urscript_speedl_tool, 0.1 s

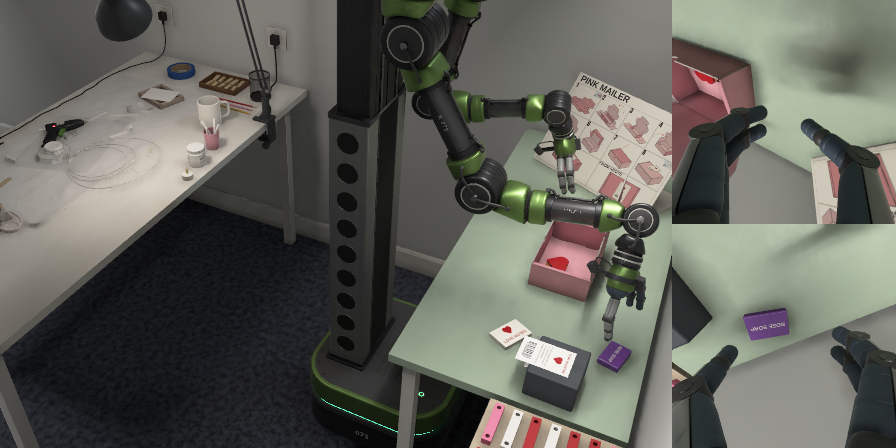R 636 1146 1164, 19 98 -4, 69 -10 72, 104, tips 0 -61 146, 12 60 147, -12 60 147. L 657 1156 1697, 14 85 -51, 42 42 80, 37, tips 0 28 145, 12 -26 147, -12 -27 147. Base. Camera 2052, 0 60 80, 100 0 0

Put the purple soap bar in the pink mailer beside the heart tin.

speedl(in_tool([-0.017, -0.058, 0.093, 0.14, 0.11, -0.11]), a=5) # right
rq_move(43) # right
set_thumb([0.000, 0.000, 0.000]) # right
set_index([0.000, 0.000, 0.000]) # right
set_middle([0.000, 0.000, 0.000]) # right
speedl(in_tool([0.000, 0.000, 0.000, 0.00, 0.00, 0.00]), a=5) # left
rq_move(180) # left
set_thumb([0.000, 0.000, 0.000]) # left
set_index([0.000, 0.000, 0.000]) # left
set_middle([0.000, 0.000, 0.000]) # left
set_base([0.000, 0.000, 0.00])
